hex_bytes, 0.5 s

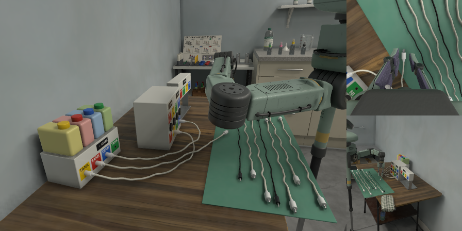R 222 387 940, 14 98 16, 75 0 -66, 26. Base. Camera 1229, -1 37 93, 100 4 0

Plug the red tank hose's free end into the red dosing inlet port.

6517E49D47F97FD81EC90800800800
